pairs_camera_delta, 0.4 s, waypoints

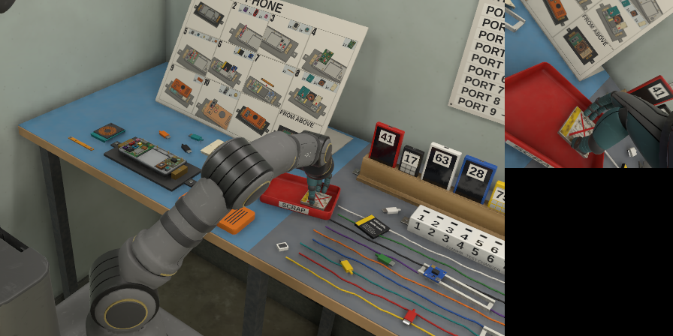R 149 61 1316, -5 82 57, 47 -48 74, 41, tips 12 13 105, 18 65 106, 4 68 105. Base. Camera 804, 7 -82 -56

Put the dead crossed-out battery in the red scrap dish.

position x=+0 y=-1 z=-1 grip=+11 thumb thumb_x=+1 thumb_y=-6 thumb_z=+0 index index_x=+0 index_y=+8 index_z=+0 middle middle_x=-1 middle_y=+4 middle_z=+0 | base forward=+0 left=+0 turn_left=+0.0
